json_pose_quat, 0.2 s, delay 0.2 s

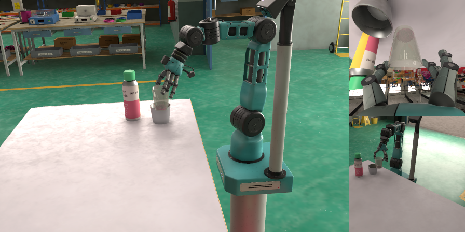R 389 130 167, 55 20 -81, -33 94 1, 61, tips 0 -41 122, 19 66 121, 0 34 123, -19 65 122. Camera 401 1484 623, -4 -92 -39, -100 6 -4
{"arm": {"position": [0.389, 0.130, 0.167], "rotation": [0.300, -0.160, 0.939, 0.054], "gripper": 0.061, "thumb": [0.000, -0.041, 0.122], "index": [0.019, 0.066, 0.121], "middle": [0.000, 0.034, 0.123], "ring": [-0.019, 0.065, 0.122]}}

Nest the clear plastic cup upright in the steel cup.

{"arm": {"position": [0.386, 0.062, 0.167], "rotation": [0.301, -0.080, 0.950, 0.025], "gripper": 0.046, "thumb": [0.000, -0.031, 0.122], "middle": [0.000, 0.019, 0.121]}}
